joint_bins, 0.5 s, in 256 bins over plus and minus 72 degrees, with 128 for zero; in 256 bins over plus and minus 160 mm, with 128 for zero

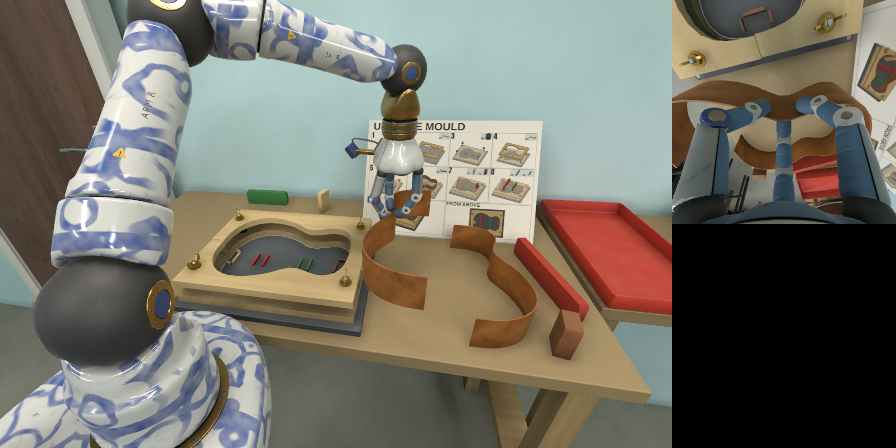R joints -12 41 -69 96 41 72 -23, 446 -266 160, 1 0 -100, 73 -68 1, 24, tips 0 -27 146, 24 11 147, -6 3 145. Torso joints 500. Base. Camera -117 -280 463, 84 20 -51, 21 -98 -4

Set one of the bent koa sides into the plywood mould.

98 131 104 129 133 143 199 40 128 128 128 128 128 128 128 128 128 127 128 128 128
